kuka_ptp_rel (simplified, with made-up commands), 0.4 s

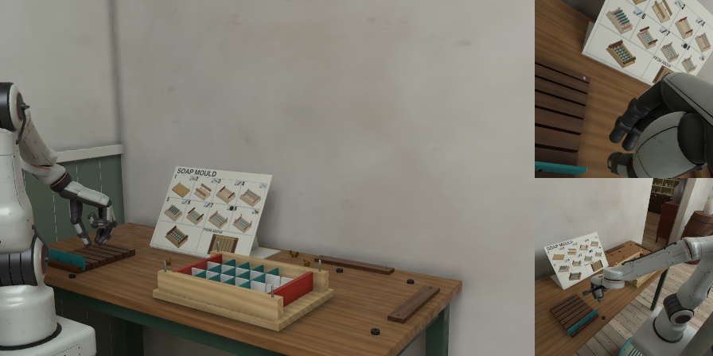R joints -44 -16 134 -62 63 73, 428 191 104, 2 -2 -100, 93 -36 3, 12, tips 21 50 177, 34 83 178, 9 83 177, -14 57 93, -30 56 84. Torso joints 400. Base. Camera -674 -1200 558, 81 56 -16, 56 -83 -2

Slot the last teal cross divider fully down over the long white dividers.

PTP_REL {A1 -7.71, A2 5.37, A3 -3.95, A4 2.09, A5 -6.41, A6 -3.55}
GRIP(12.3)
